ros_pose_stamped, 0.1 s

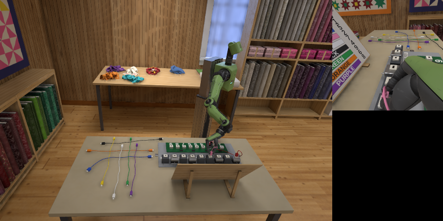R 403 -795 926, 37 -47 -80, -75 -66 4, 1, tips 15 35 124, 17 59 125, 6 45 62, -10 43 56. Base. Camera 840 -1827 1801, -56 68 -47, 75 66 6
pose: {position: {x: 0.4030, y: -0.7951, z: 0.9265}, orientation: {x: 0.866, y: -0.387, z: 0.280, w: 0.148}}
gripper: {position: 0.0014}
thumb: {thumb_x: 0.0146, thumb_y: 0.0353, thumb_z: 0.1236}
index: {index_x: 0.0170, index_y: 0.0585, index_z: 0.1252}
middle: {middle_x: 0.0065, middle_y: 0.0449, middle_z: 0.0624}
ring: {ring_x: -0.0100, ring_y: 0.0434, ring_z: 0.0559}
base: {forward: 0.0000, left: 0.0000, turn_left: 0.000}

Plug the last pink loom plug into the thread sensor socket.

pose: {position: {x: 0.4023, y: -0.7961, z: 0.9247}, orientation: {x: 0.866, y: -0.388, z: 0.278, w: 0.148}}
gripper: {position: 0.0000}
thumb: {thumb_x: 0.0169, thumb_y: 0.0514, thumb_z: 0.1181}
index: {index_x: 0.0190, index_y: 0.0422, index_z: 0.1188}
ring: {ring_x: -0.0099, ring_y: 0.0430, ring_z: 0.0559}
